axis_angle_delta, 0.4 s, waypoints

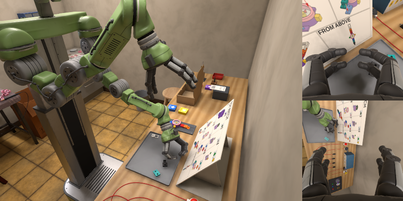R 698 -83 484, 41 10 -91, 90 8 42, 126, tips 18 -74 147, 18 74 147, -18 74 147, -18 -74 147. L 705 8 45, 59 -45 -67, -59 -80 1, 26, tips 18 21 131, 18 -21 131, -18 -21 131, -18 21 131. Base. Camera 877 -544 748, -41 74 -53, 89 46 -5

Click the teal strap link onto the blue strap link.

right position: -0.7 -1.4 0.3; rotation: 0.87 -0.50 -0.06 0.6
left position: -0.5 -0.9 0.3; rotation: 0.73 -0.69 0.00 0.8; gripper: 2.6; thumb: 0.0 0.0 0.0; index: 0.0 0.0 0.0; middle: 0.0 0.0 0.0; ring: 0.0 0.0 0.0
base: -4.4 -8.2 0.0
